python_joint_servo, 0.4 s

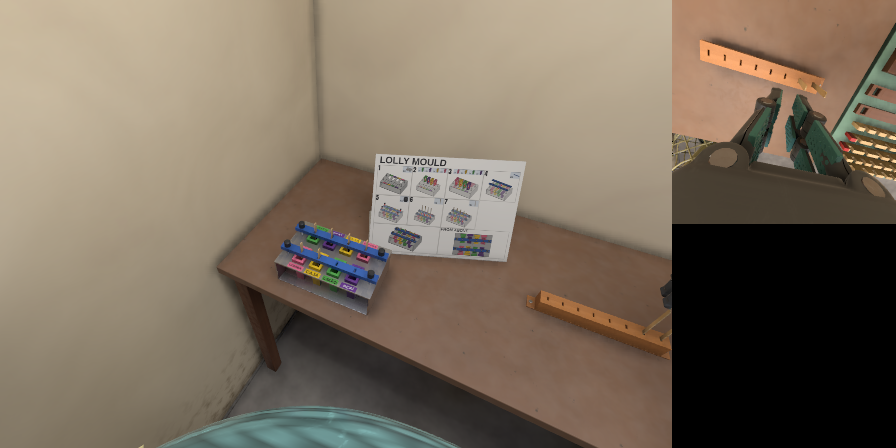R joints 132 55 25 98 111 60 30, 726 -495 202, 1 1 -100, -10 -99 -1, 17. Torso joints 728. Base. Camera 126 30 779, 66 26 -71, 37 -93 0
arm.servo_j([2.304, 0.960, 0.434, 1.714, 1.946, 1.046, 0.523])
arm.gripper.move(0.017)
torso.move(0.728)
base.move(0.000, 0.000, 0.000)

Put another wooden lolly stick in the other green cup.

arm.servo_j([2.261, 0.984, 0.424, 1.667, 1.936, 1.020, 0.475])
arm.gripper.move(0.020)
